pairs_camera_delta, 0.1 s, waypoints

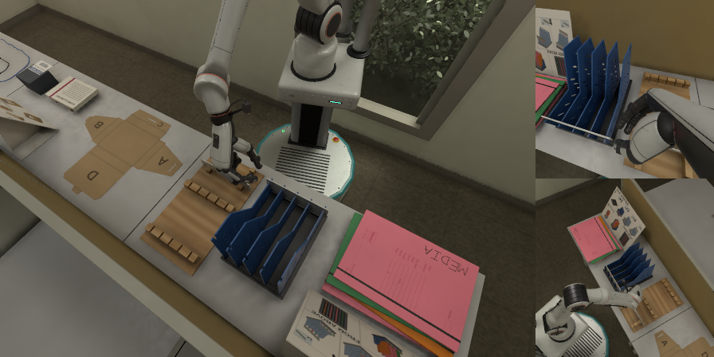R -44 -25 847, 61 38 70, -50 86 -4, 20, tips 21 45 177, 34 87 178, 9 87 178, -14 57 94, -30 55 84. Base. Camera 874, -5 -50 -86

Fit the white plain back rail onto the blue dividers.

position x=-31 y=-8 z=+14 rotation rx=+10.8 ry=-8.4 rz=+0.5 thumb thumb_x=+0 thumb_y=+0 thumb_z=+0 ring ring_x=+0 ring_y=+0 ring_z=+0 little little_x=+0 little_y=+0 little_z=+0
